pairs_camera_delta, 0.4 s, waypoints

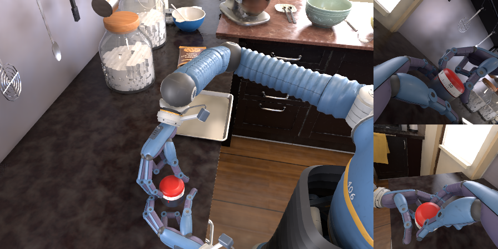R -37 148 699, 28 92 28, -84 38 -39, 62, tips 15 4 144, 24 81 142, 6 80 142, -9 36 58. L -31 181 720, -9 -73 68, 100 -6 6, 83, tips 15 9 142, 24 -89 142, 6 -89 142, -9 -32 70. Camera 745, 0 -72 -69

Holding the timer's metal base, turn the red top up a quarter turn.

R: position x=+1 y=+0 z=-1 rotation rx=+0.1 ry=+0.0 rz=+0.2 grip=-14 thumb thumb_x=+1 thumb_y=+14 thumb_z=+2 index index_x=-1 index_y=-9 index_z=-1 middle middle_x=+0 middle_y=-7 middle_z=-1 ring ring_x=+0 ring_y=+0 ring_z=+0 | L: position x=+1 y=-5 z=+4 grip=-26 thumb thumb_x=+1 thumb_y=-13 thumb_z=+2 index index_x=-1 index_y=+8 index_z=+0 middle middle_x=+0 middle_y=+8 middle_z=-1 ring ring_x=+0 ring_y=-1 ring_z=+1
